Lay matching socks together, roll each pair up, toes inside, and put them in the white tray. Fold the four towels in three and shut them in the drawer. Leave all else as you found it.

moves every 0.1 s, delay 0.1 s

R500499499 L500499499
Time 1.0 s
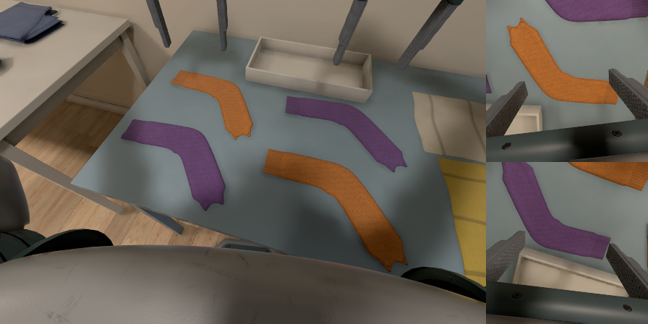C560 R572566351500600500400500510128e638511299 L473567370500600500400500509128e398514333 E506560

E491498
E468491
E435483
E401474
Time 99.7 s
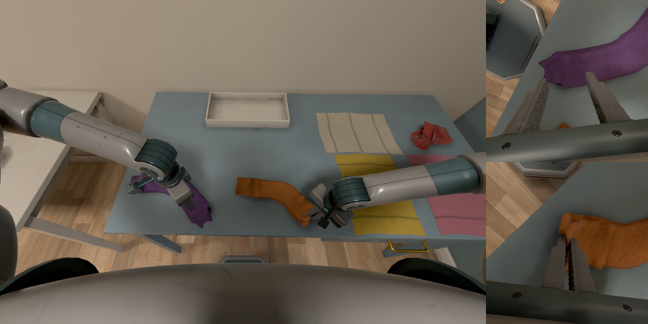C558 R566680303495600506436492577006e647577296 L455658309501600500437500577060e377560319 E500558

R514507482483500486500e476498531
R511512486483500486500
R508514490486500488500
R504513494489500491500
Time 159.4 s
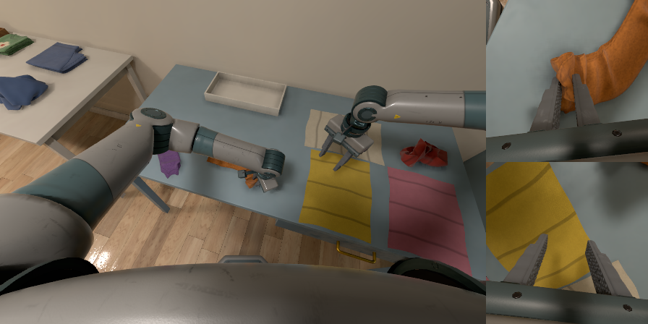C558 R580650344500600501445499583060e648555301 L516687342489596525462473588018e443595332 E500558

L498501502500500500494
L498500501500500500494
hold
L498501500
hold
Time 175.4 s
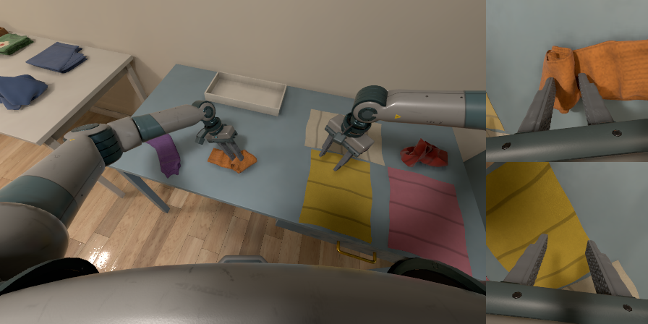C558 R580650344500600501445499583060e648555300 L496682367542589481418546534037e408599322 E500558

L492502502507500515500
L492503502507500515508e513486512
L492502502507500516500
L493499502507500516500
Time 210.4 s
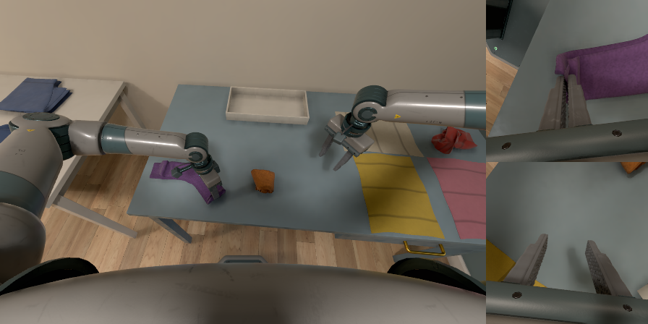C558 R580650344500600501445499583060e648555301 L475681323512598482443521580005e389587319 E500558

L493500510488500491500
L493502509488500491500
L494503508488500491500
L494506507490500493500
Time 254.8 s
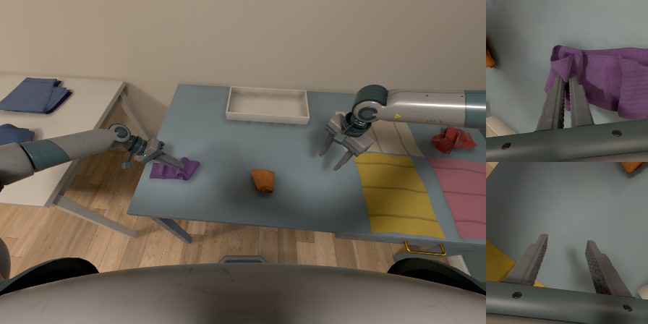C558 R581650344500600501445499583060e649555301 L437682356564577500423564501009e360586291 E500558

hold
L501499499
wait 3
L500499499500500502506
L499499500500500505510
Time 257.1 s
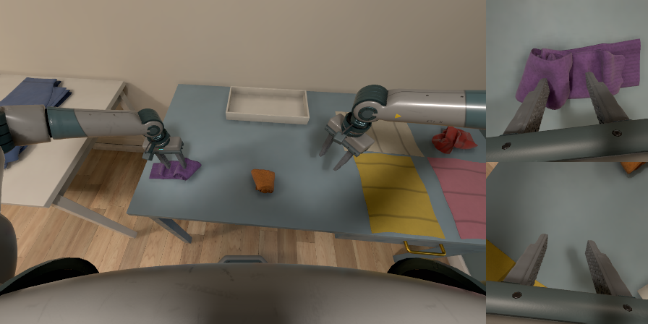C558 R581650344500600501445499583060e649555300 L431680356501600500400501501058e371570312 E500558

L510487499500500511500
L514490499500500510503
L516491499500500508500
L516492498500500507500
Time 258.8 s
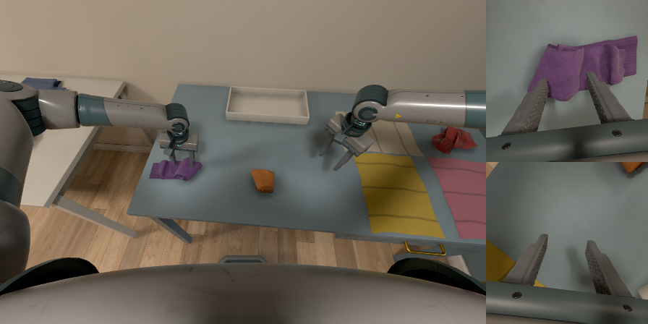C558 R580650344500600501445499583060e649555300 L440675356483599500401483501061e384569322 E500558

L506501499500503500506
L512503500501504501500
L516504501501505502504
L519506501501506502500e523504513
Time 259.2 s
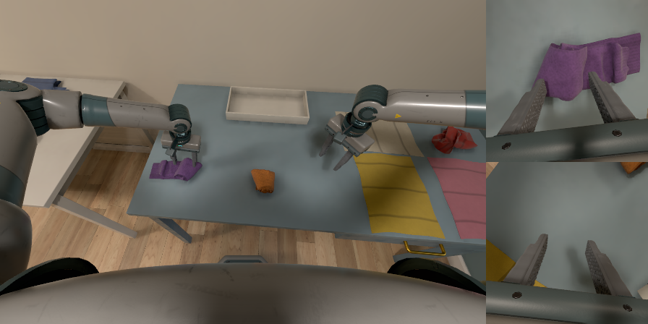C558 R581650344500600501445499583060e649555300 L442675356482598501402482504071e385569323 E500558

L519507501500508502505
L517510501501509503500
L513512501501509503500
L508516500501507503500
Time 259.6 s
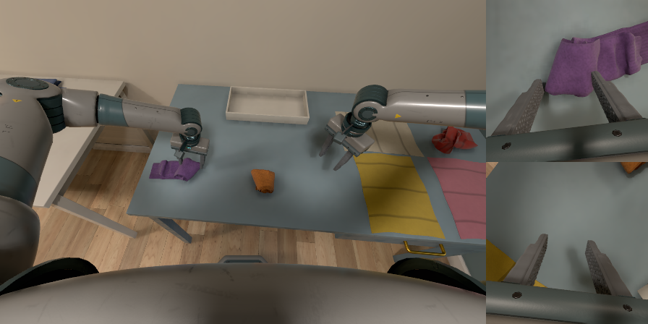C558 R580650344500600501445499583060e648555300 L448678357479598503403479512076e392571326 E500558

L504518500
L502516500500501502500
L500513500
L499508499
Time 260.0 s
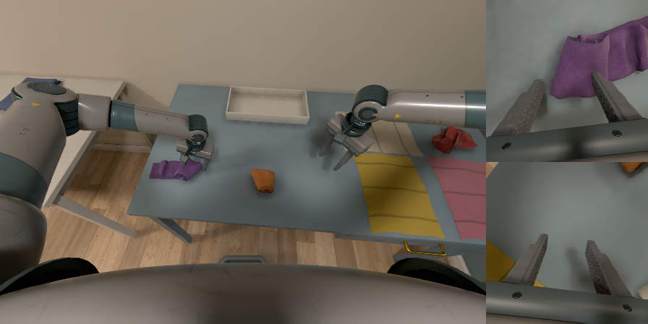C558 R580650344500600501445499583060e648555300 L450684357477597504404476517076e397574328 E500558

hold
hold
hold
L499499499501500500492
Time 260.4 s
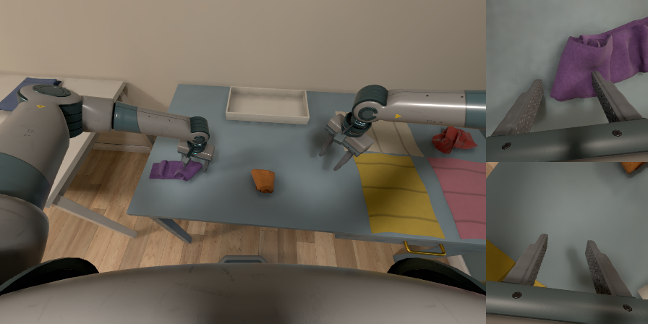C558 R580650344500600501445499583060e648555300 L450686357476597504404476516076e398576328 E500558

L498499499501500501500
L496499500501500503493
L495499500501500504500
L495499500501500505492
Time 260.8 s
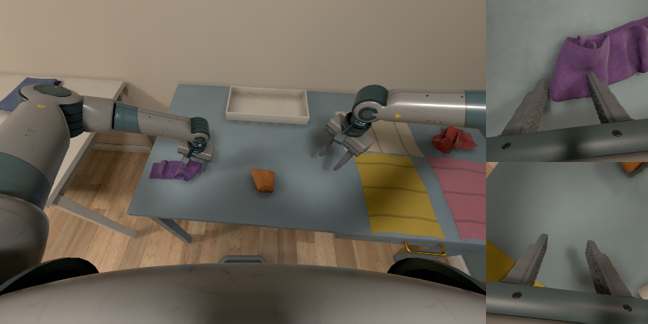C558 R580650344500600501445499583060e648555300 L449686357474597505405474516061e398576328 E500558

L494500500501500505500
L494500500501500505492
L494499500501500505500
L494499500501500505493
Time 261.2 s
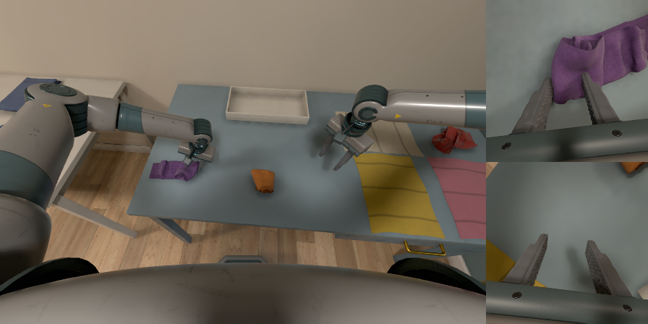C558 R580650344500600501445499583060e648555300 L447686358469595506406468516045e400576329 E500558

L494499500501500504500
L494500500501500503492
L493500500
L493500500500500501492
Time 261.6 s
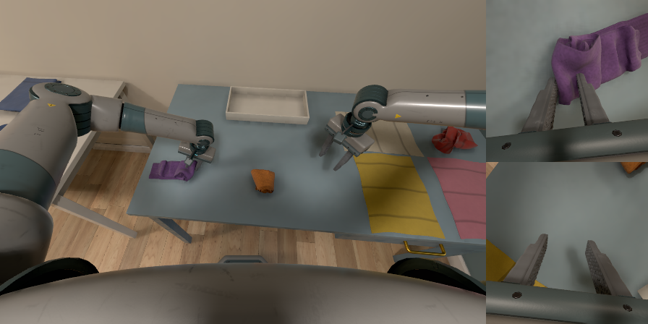C558 R580650344500600501445499583060e648555300 L445686358465593506408464516031e402576330 E500558

L493501500
L494501500500500501492
L494501500
L495500500501500501492
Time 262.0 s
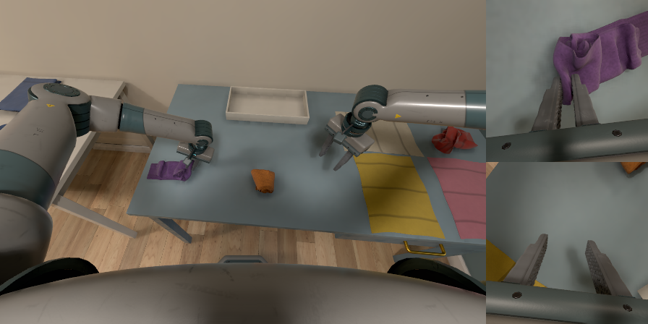C558 R580650344500600501445499583060e648555300 L444686358464593506408463516016e401576330 E500558

L496500500501500500492
hold
hold
hold
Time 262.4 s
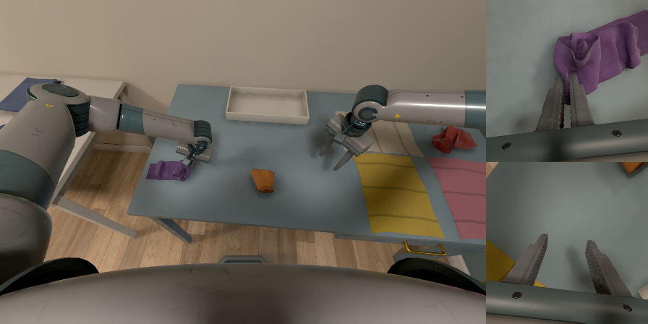C558 R580650344500600501445499583060e648555301 L443686359463593507409463515009e401576329 E500558

hold
hold
L498501499
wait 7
L499501499
hold
hold
hold
hold
hold
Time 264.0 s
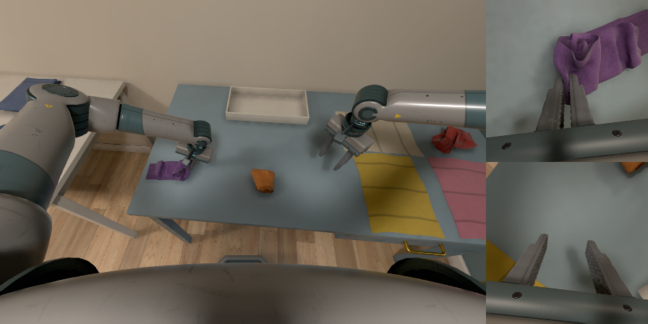C558 R580650344500600501445499583060e648555301 L442686359463593507409463515009e400576329 E500558

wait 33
L500499499499500497500
L500497499499499495500
L500495499498498491500
L500493499498497487500
L499491499497497485500
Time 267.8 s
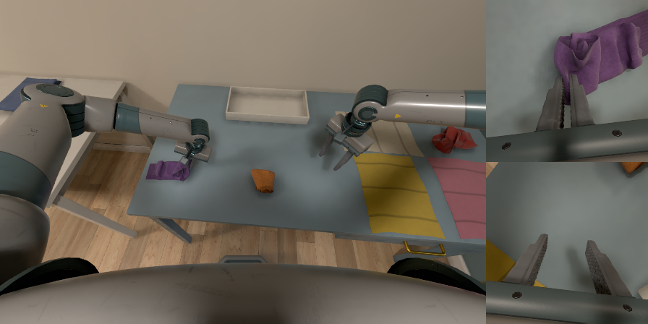C558 R580650344500600501445499583060e648555300 L443685359467594506407467515009e398576328 E500558

L498489499497497484500
L497489499498496484500
L496489499498495485500
L495489499499494485500
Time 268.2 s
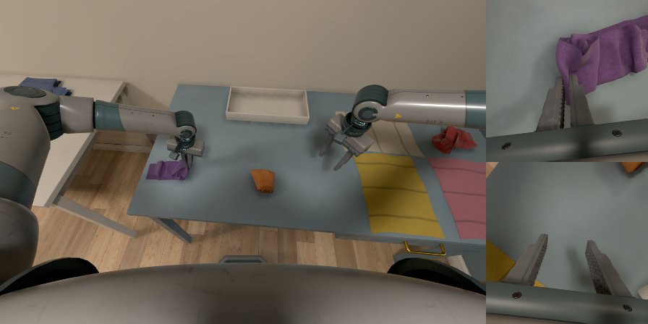C558 R580650344500600501445499583060e649555300 L442682359484599502402484512008e387573323 E500558

L493489499499495486500
L491489499499495487500
L490490499499495488500
L492491499499495490500
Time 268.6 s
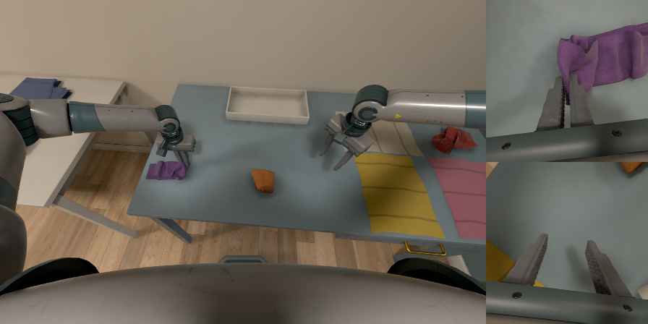C558 R580650344500600501445499583060e649555300 L440679359500600500400500506008e377572316 E500558

L493493499500496492500
L496496499500498495500
hold
hold
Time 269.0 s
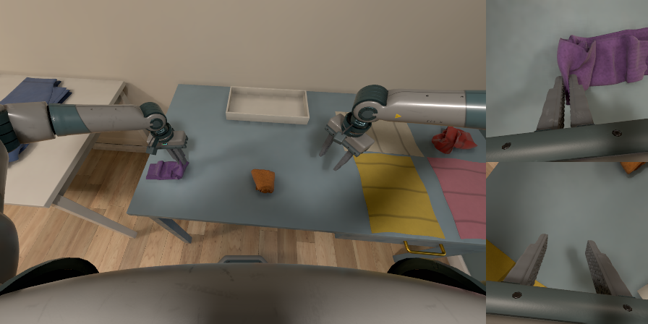C558 R581650344500600501445499583060e649555300 L438677359510600500400510501008e372571311 E500558

hold
hold
hold
L498498499500499498500
L496497499500498495500e493497494
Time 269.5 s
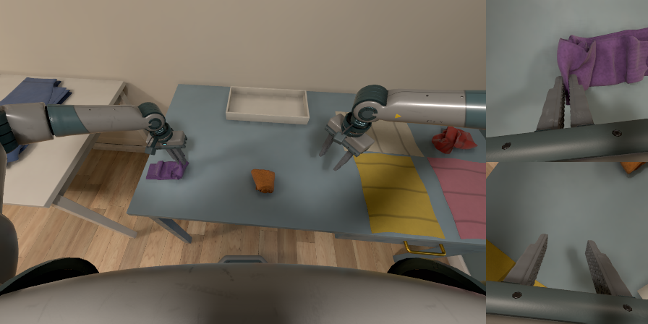C558 R581650344500600501445499583060e649555300 L438677359511599500401511501008e371571311 E500558

L492496498500497491500
L490495498500496488500
L488495498500496486500
L487496499501495484500
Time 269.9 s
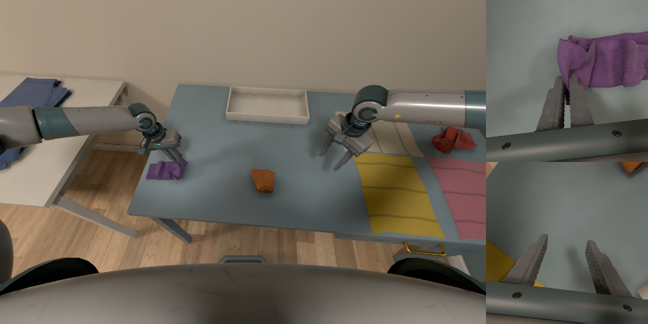C558 R580650344500600501445499583060e649555300 L435676358520598500402520498008e367571307 E500558

L487496499501495484500
L487498499501495484500
L487498499501495484500
L488500499502496484500
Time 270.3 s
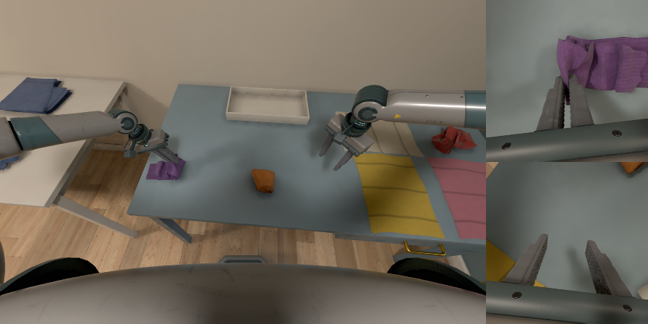C558 R581650344500600501445499583060e649555301 L431675358538593502408538493008e360572298 E500558

L488502499502496485500
L488504499502496485500
L489505499502496485500
L490506499502496485500
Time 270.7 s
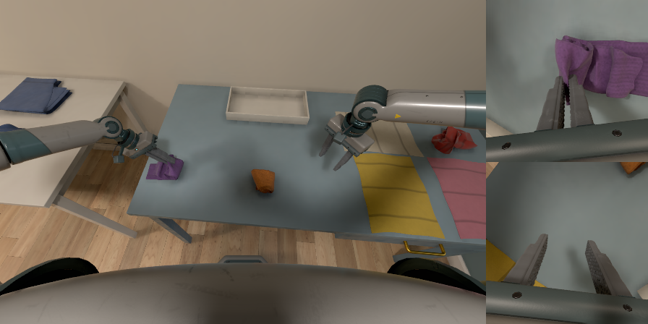C558 R581650344500600501445499583060e649555301 L427676358553584506416553490008e356576290 E500558

L492507499502496486500
L493509499502496488500
L495509499502497491500
L497508499502497494500
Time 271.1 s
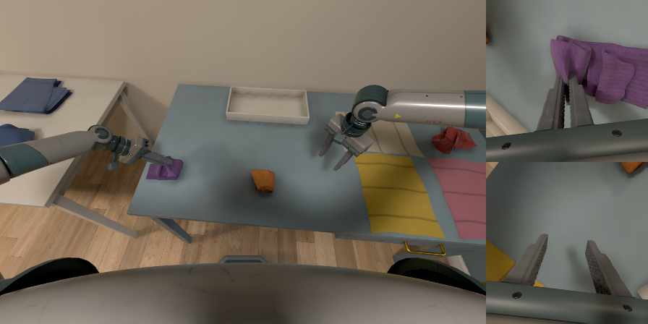C558 R581650344500600501445499583060e649555301 L424679358565575510426566487008e354582284 E500558

L499504500501498496500
hold
hold
hold
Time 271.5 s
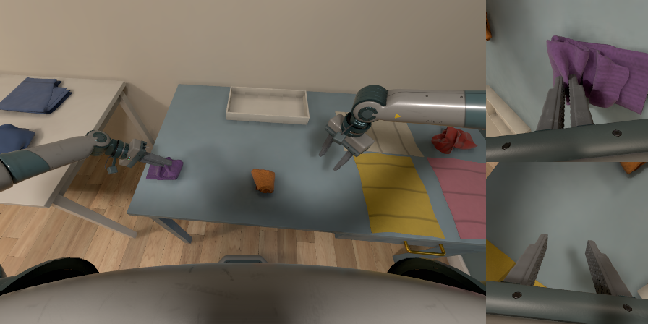C558 R581650344500600501445499583060e649555301 L424681359568572512429569487008e355586282 E500558

hold
hold
L501499498
L502499498
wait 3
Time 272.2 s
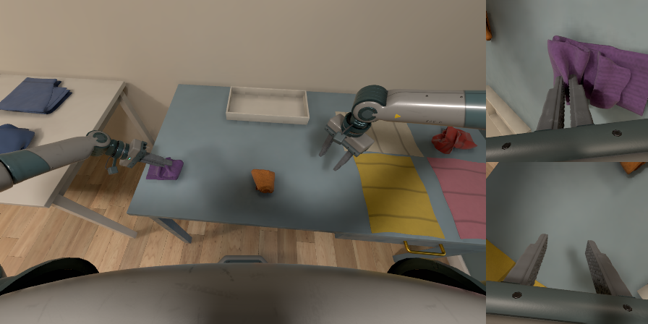C558 R581650344500600501445499583060e649555301 L424681358568572512429569487008e355586282 E500558

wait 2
L500499499500501503500
L499499499499502506506
L498499500499503511500e502485515
L497499500498503514514
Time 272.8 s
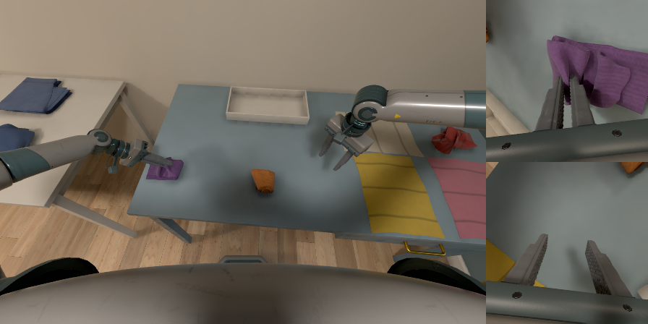C558 R581650344500600501445499583060e649555301 L424681358566575511427567487014e355585283 E500558

L496499500498504516500
L495499499498504517509
L495500498498504517500
L494501498498503518508
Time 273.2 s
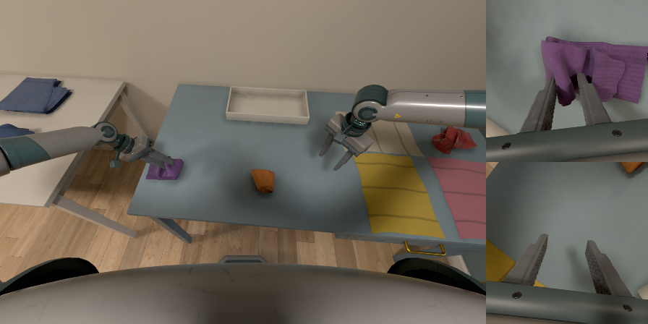C558 R581650344500600501445499583060e649555301 L422681358552585507415552489033e355578288 E500558

L494502499498502518500
L493502499498501518507
L494503499498500518500
L493503498498500518508e514490523
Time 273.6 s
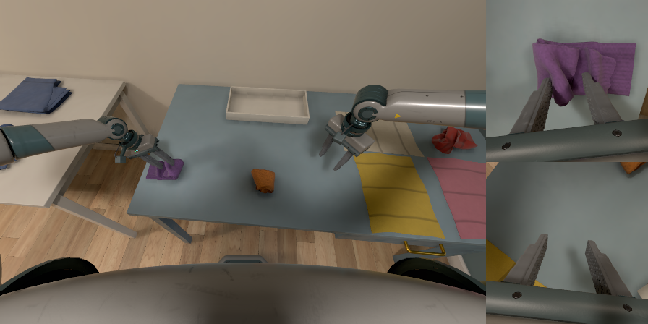C558 R581650344500600501445499583060e649555301 L420682358534594504406534490048e357574294 E500558

L494502498498500518500
L494500499498500518500
L494494499498500517500
L496488499499500515503
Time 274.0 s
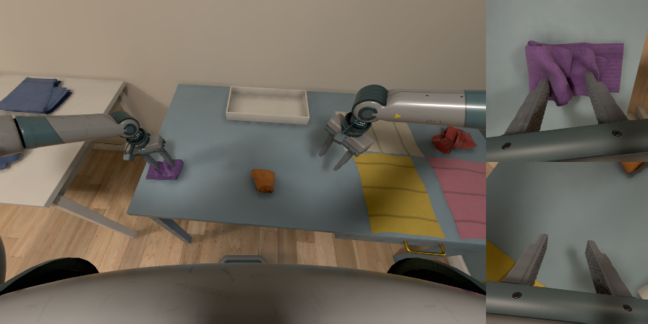C558 R581650344500600501445499583060e649555301 L418682358514599501402514489056e362571301 E500558

L498484499499502514500
L502484498499503513500
L507486498499504512500
L512489497499505510500
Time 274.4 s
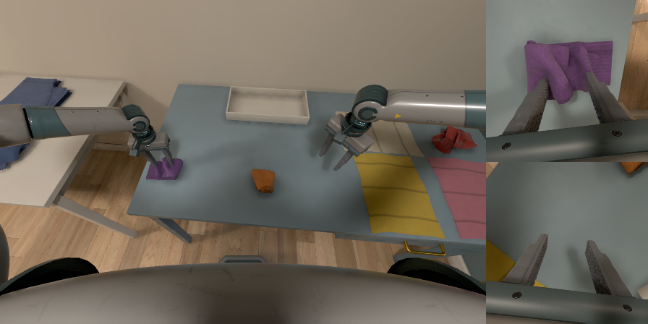C558 R581650344500600501445499583060e649555301 L418678358498600500400498491059e365568306 E500558

L516491497500505508500
L518492497500504507503
L518493496500503506500
L517494497499503505500
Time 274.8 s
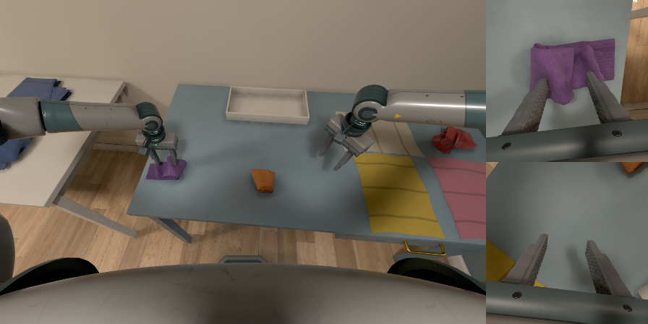C558 R581650344500600501445499583060e649555300 L423675357488599500401488496062e370567312 E500558

L515495497499503504500e517498515
L512496497500502503500e515497513
L507497498500501502500e510497509
Le506500505
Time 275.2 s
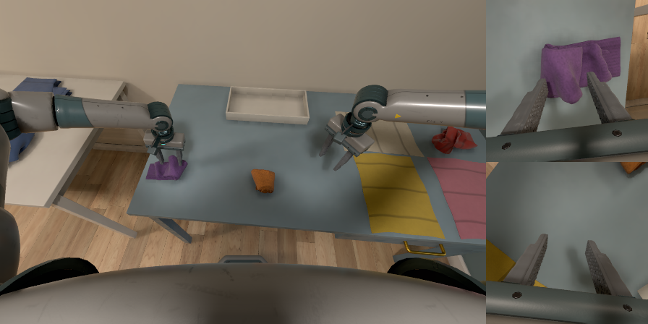C558 R580650344500600501445499583060e649555300 L428674356484599500401484499062e375566316 E500558

hold
hold
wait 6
L502501498500501502500
L505503497500502503497
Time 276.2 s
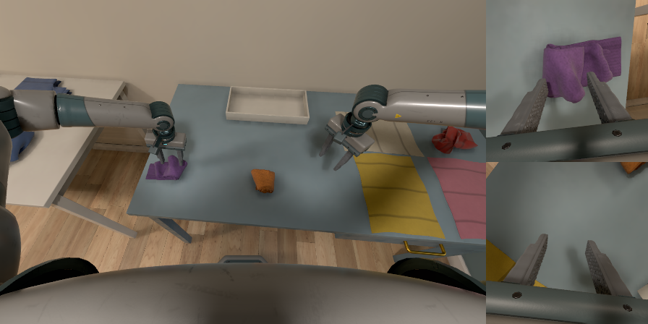C558 R581650344500600501445499583060e649555300 L428673356483599500401483499062e376565317 E500558

L510506496501503506500
L513509496501503508495
L513513496501503510500
L511515496501503510500
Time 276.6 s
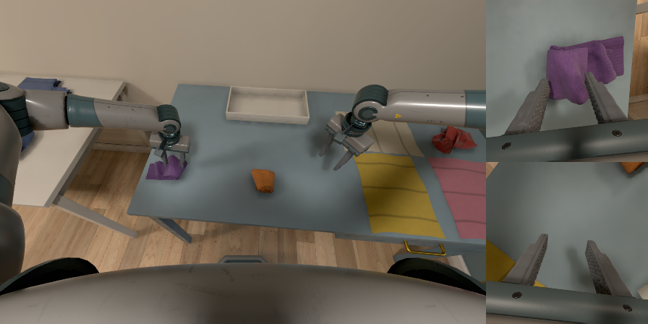C558 R581650344500600501445499583060e649555300 L431676355476597501403476502056e383568322 E500558

L506518497500503509500
L503519498500502506500
L500518499500501504500
L500514499501500502500
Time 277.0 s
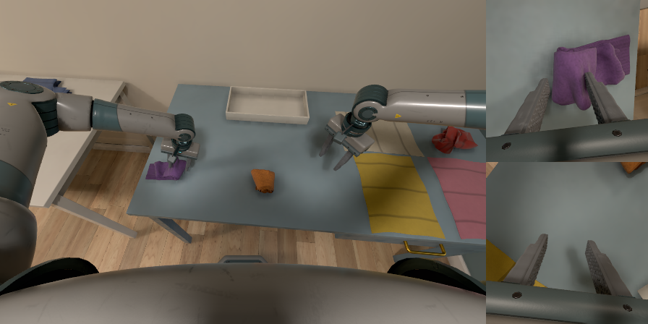C558 R580650344500600501445499583060e648555300 L433681355467595501406467505056e389572325 E500558

hold
L500504499
L500501499500500500500
hold
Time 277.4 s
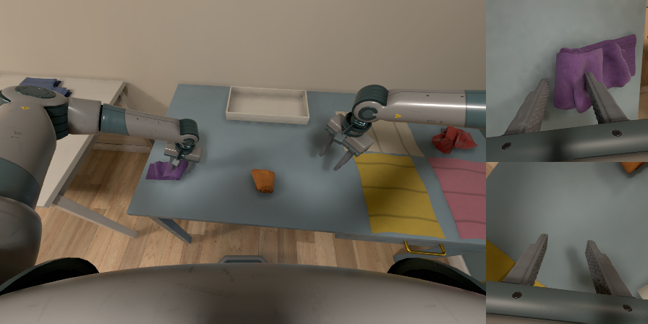C558 R580650344500600501445499583060e649555300 L434685355466594502406465505056e392575325 E500558

hold
hold
L498500499500500500492
L497500499500500502500
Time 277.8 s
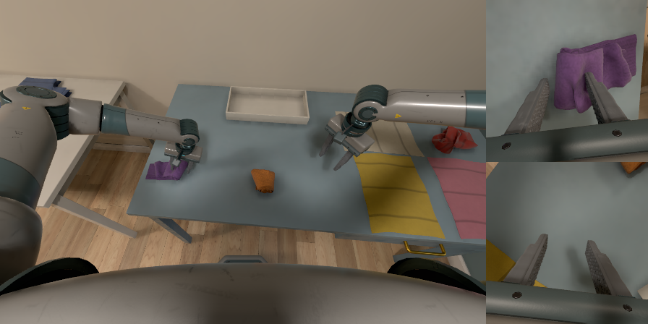C558 R580650344500600501445499583060e648555300 L434685355465594502406465505056e392575325 E500558

L496500499500500503490
L496500499501500504500
L495500499501499504493
L495500499
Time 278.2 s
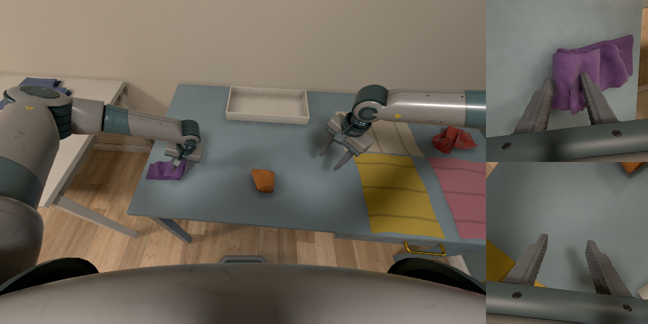C558 R580650344500600501445499583060e648555300 L433685355462593502408462505036e393575326 E500558

L495501500500500502493
hold
L496501499500500501493
L495500499
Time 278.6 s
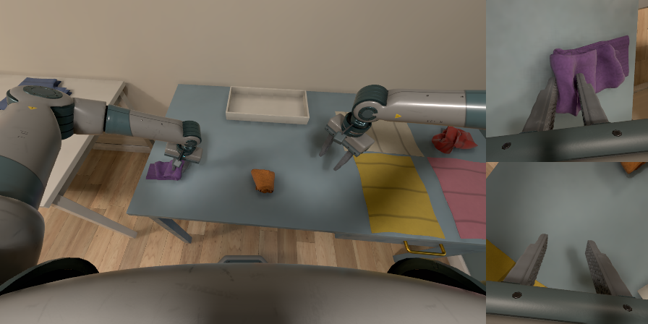C558 R580650344500600501445499583060e648555301 L431685355460592502409460504024e394575326 E500558

L495501499500500500492
L494501499
L496501499500500500491
L497500499500500500491
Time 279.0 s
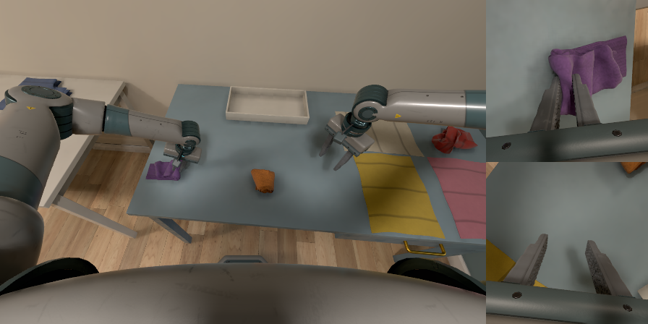C558 R580650344500600501445499583060e648555301 L430685355459591502409459504013e393575326 E500558

L498500499500500500493
L498501499500500500493
L498501499500500500494
L498501499500500500494
L498501499500500500494
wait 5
L502499499500500497500
L505499499499500494500
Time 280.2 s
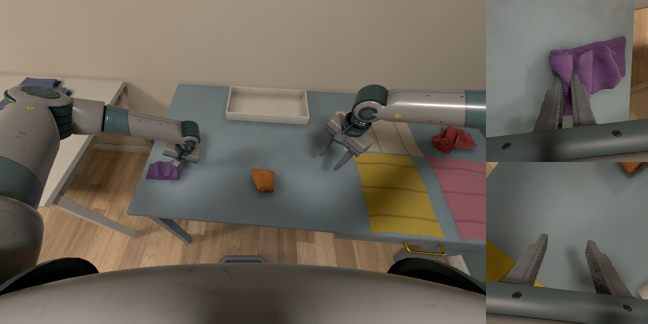C558 R580650344500600501445499583060e648555301 L430685355459591502409459504012e393575326 E500558

L508498499499500490500
L510497499498500487500
L510494499499500484500
L508492499499500483500
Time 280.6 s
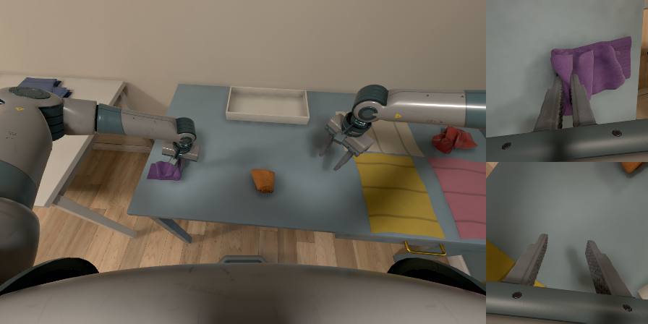C558 R580650344500600501445499583060e648555300 L433684355471596501404471504012e388574323 E500558

L504491499499499483500
L502490499499499484500
L499489499500499484500
L497488500500499484500
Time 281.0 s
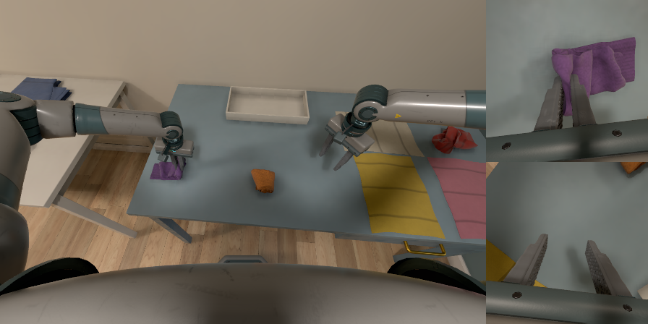C558 R581650344500600501445499583060e649555300 L434681355487599500401487504012e380572319 E500558

L494489499500499485500
L492490499500499486500e476494480
L490491499499499488500
L490492500500499489500
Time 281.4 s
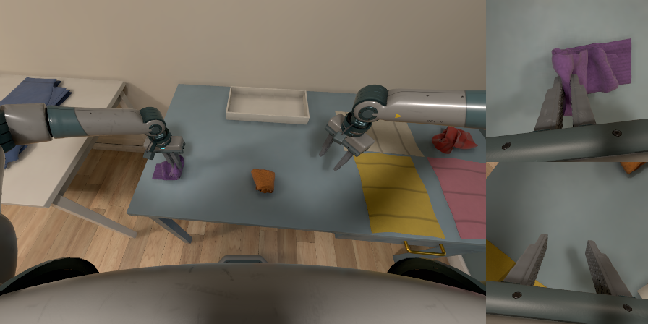C558 R581650344500600501445499583060e649555300 L433678355504600500400504503012e371571311 E500558

L491493500500499491500
L493494499500499493500
L495496499
hold
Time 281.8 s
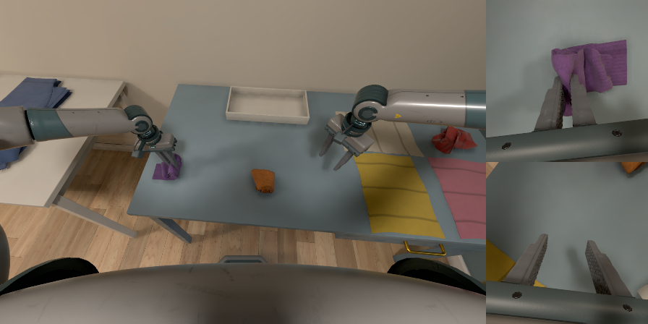C558 R581650344500600501445499583060e649555301 L430676355513599499401513501011e365569305 E500558

L499499499500500499500
L500499499
hold
hold
L498498498500500497500
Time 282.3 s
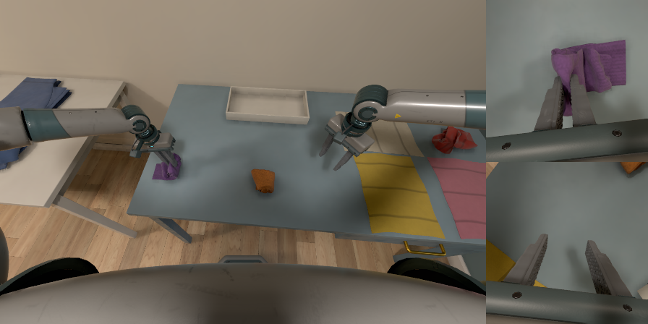C558 R581650344500600501445499583060e649555300 L429676355514599499401514501011e364569304 E500558

L496498498500500494500
L492497498500499491500
L490497498500499487500
L489497498500499485500
